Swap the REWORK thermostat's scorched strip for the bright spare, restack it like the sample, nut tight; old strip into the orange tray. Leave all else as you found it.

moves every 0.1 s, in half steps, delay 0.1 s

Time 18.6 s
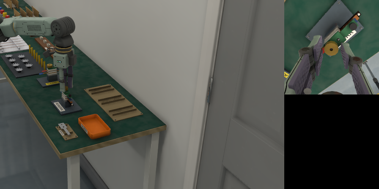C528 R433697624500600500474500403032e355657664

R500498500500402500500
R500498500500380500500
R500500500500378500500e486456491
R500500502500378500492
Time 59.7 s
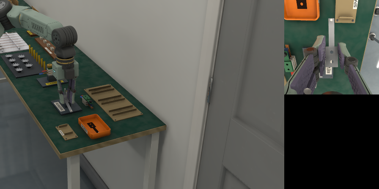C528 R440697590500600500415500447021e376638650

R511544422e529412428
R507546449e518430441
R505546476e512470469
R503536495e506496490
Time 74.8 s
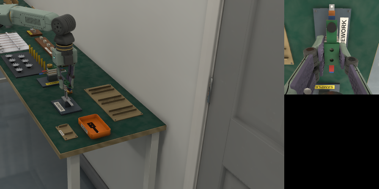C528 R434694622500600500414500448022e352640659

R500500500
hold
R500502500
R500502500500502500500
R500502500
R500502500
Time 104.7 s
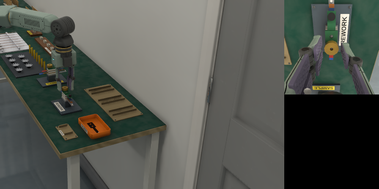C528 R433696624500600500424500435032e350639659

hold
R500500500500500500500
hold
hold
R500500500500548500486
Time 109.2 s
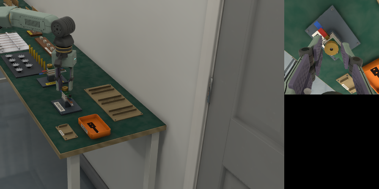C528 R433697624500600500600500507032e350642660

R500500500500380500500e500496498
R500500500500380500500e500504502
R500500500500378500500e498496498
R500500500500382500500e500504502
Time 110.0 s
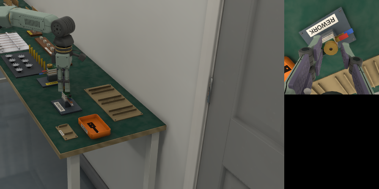C528 R433696624500600500476500597032e350642660

R500500500500378500500e500506502
R500500498500380500500e500504502
R500500498500382500500e500498500
R500500500500378500500e498496498
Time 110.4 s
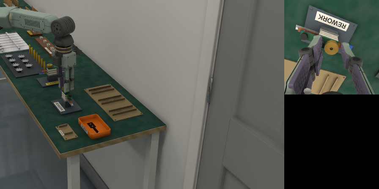C528 R433697624500600500410500543032e351643661

R500500500500380500500e498500500
R500500500500378500500e500500500
R500500498500378500500
R500500498500388500500
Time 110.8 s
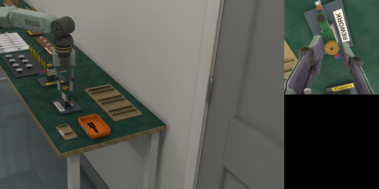C528 R433697624500600500409500459032e350641660

R500500500500428500500e494476491
hold
R500500502500496500500
R500500500500500500500
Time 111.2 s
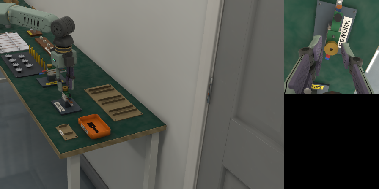C528 R433696624500600500426500432032e349638659

hold
R500500500500508500486
R500500502500548500500
R500500500500592500500
R500500500500616500500
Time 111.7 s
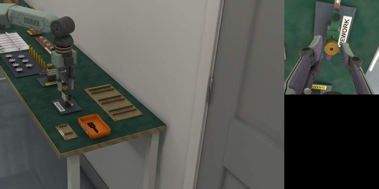C528 R433696624500600500418500442029e350639659

R500500500500618500500e512548516
R500500500500622500500
R500500500500620500493
R500500500500620500504e505516503
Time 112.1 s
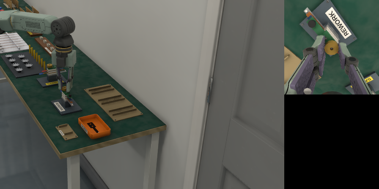C528 R433696624500600500406500535023e353651663

R500500500500620500500e500506502
R500500502500622500500e500502500
R500500502500620500500e498498500
R500500502500618500500
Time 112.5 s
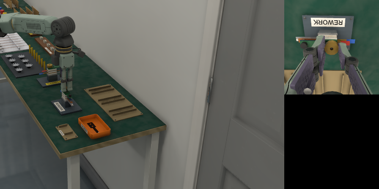C528 R433697624500600500467500595023e353651663

R500500502500618500500e500494498
R500500502500618500500
R500500502500620500500e498500500
R500500502500620500500e500500500
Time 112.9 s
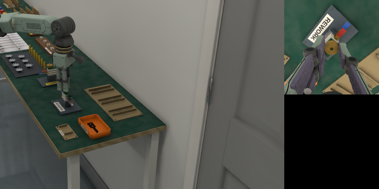C528 R433697624500600500551500586023e353652663

R500500502500618500500e502500500
R500500502500620500500e498498500
R500500502500620500500e500506502
R500500502500622500500e498494498
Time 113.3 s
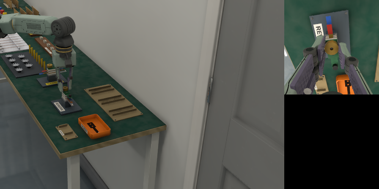C528 R433697624500600500596500528023e353652663

R502500500500618500500e500500500
R502500500500622498500e498492498
R500500500500620498500e498500500
R500502500500620498500e496500501
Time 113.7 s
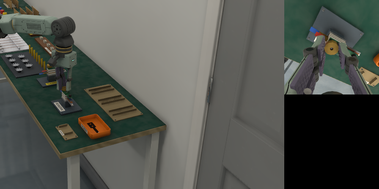C528 R433697624500600500576500434023e353652663

R500502500500618500500e500494498
R500502500500620500500
R500502500500612500500
R500502500500574500500
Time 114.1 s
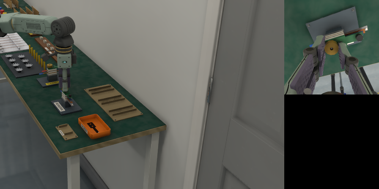C528 R433697624500600500500500400023e354654663

hold
hold
R500502500500500500500
hold
R500502500500492500510
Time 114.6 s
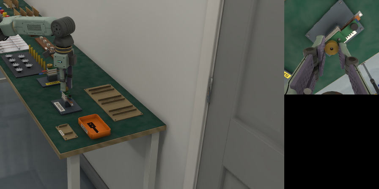C528 R433697624500600500478500402023e354655664

R500500500500454500500
R500500500500412500500
R500498500500390500500
R502500500500386500500e488458490
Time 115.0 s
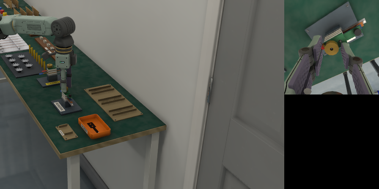C528 R433697624500600500521500402033e353651663

R502500500500388500500
R500498500500386500500
R500498502500384500500
R500500502500384500500e495488497
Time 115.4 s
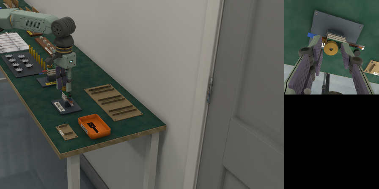C528 R433697624500600500586500449033e351642660

R500500500500386500500e498500500
R500500500500388500500e500506502
R500500500500384500500e500500500
R500500500500384500500e500506502
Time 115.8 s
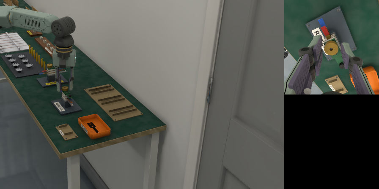C528 R433697624500600500598500519033e351642660

R500500500500388500500e498500500
R500500500500386500500e500506502
R498500500500384500500
R500500500500386500500e500500500
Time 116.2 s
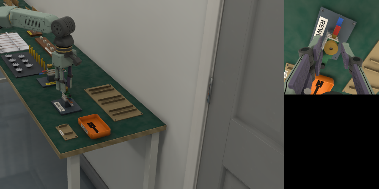C528 R433697624500600500543500590033e350642660

R500500500500386500500e500498500
R500500500500384500500e503510503
R498500500500384500500e500498498
R500500500500392500500e502508502
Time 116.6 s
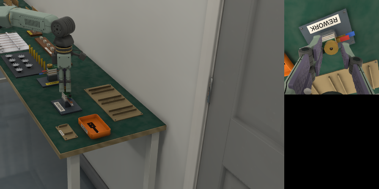C528 R433697624500600500461500592033e350642660

R500500500500434500500e503510503
R500500500500474500500
hold
hold
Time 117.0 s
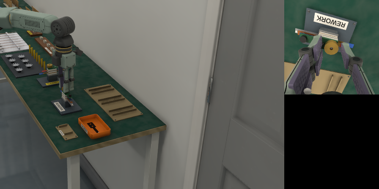C528 R433697624500600500428500569033e350644661

R500500500500548500480
R500500500500594500500
R502500500500612500500e517544511
R500502500500614500500
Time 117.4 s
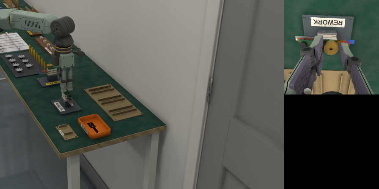C528 R433697624500600500463500593023e352649662

R502502502500616500500e505514503
R502502502500616500500
R502502500500614500500e502506502
R502502500500616500500e500498500
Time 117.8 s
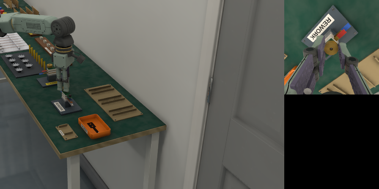C528 R433697624500600500535500594022e353652663

R502502500500614500500
R500502500500616500500e498494498
R500502500500614500500e498494498
R500502500500616500500e498494498
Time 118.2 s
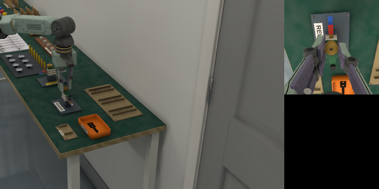C528 R433697624500600500596500527022e353652663

R500502500500616500500e500498500
R500502500500616500500e498504502
R500502500500616500500e498498500
R500500500500472500500e500500500
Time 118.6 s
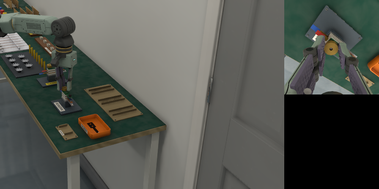C528 R433697624500600500585500447023e353652663

hold
hold
hold
hold
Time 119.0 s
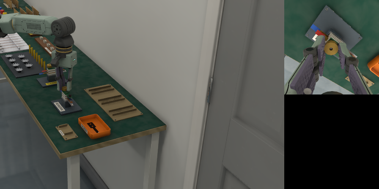C528 R433697624500600500594500467022e353652663

R500500502500498500538
hold
hold
hold
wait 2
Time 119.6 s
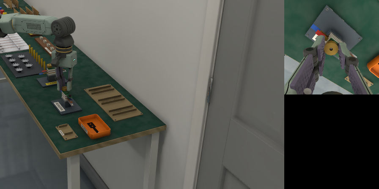C528 R433697624500600500595500468028e353652663

hold
hold
hold
hold
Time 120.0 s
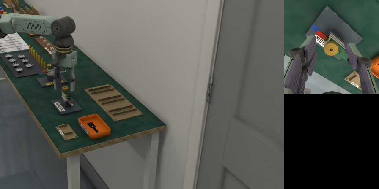C528 R433697624500600500595500468061e353652663

R500494498
R500478498
R498462498
R493446497
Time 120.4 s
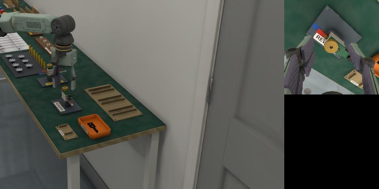C528 R433694624500600500595500468060e353651663

R484442491
R465442481
R449448474
R445456473
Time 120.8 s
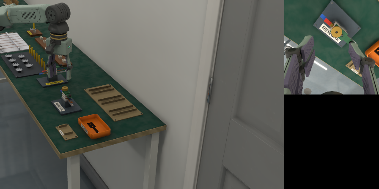C528 R426680621500600500595500468060e349644661

R449464474
R461474482
R477484489
R490492494
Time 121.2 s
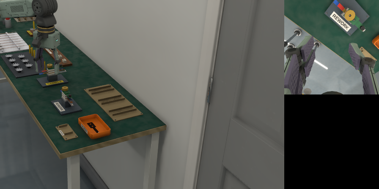C528 R418674617500600500595500468060e344641661

hold
hold
hold
hold
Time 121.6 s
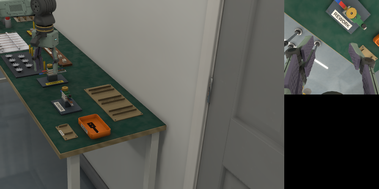C528 R418674616500600500595500468060e344641661

hold
hold
hold
hold
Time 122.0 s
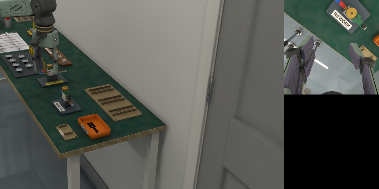C528 R418674616500600500595500468060e344641661

hold
hold
hold
hold
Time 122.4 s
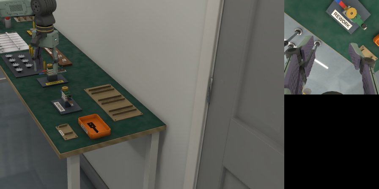C528 R418674616500600500595500468060e344641661

done
